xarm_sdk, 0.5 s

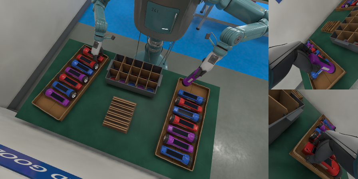R 437 -330 812, 0 0 -100, 99 -17 0, 27, tips 15 18 124, 16 76 125, 6 43 74. L 434 303 996, 1 -4 -100, -98 21 -2, 21, tips 16 -22 124, 16 -73 125, 6 -45 64. Base. Camera 910 66 1642, -37 -9 -93, -33 94 5
right.set_servo_cartesian([436.6, -330.3, 812.2, 180.0, -0.2, 80.2])
right.set_gripper_position(239)
right.move_thumb(15.3, 17.9, 124.0)
right.move_index(15.5, 76.4, 125.3)
right.move_middle(6.1, 43.5, 74.5)
left.set_servo_cartesian([433.6, 302.8, 995.9, -179.1, -2.3, -102.0])
left.set_gripper_position(189)
left.move_thumb(15.7, -22.4, 124.1)
left.move_index(15.6, -72.9, 125.1)
left.move_middle(6.5, -44.6, 63.9)
base.move(0.0, 0.0, 0.0)

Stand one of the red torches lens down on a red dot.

right.set_servo_cartesian([435.5, -330.0, 811.3, 180.0, -0.2, 80.2])
right.set_gripper_position(271)
right.move_thumb(15.2, 13.8, 125.0)
right.move_index(15.3, 76.5, 124.6)
right.move_middle(6.1, 43.8, 74.9)
left.set_servo_cartesian([455.6, 195.0, 1047.7, -178.3, -0.2, -115.9])
left.set_gripper_position(53)
left.move_thumb(17.0, -38.1, 120.2)
left.move_index(17.2, -58.1, 122.0)
left.move_middle(6.5, -44.4, 63.7)
base.move(0.1, 0.0, 0.0)
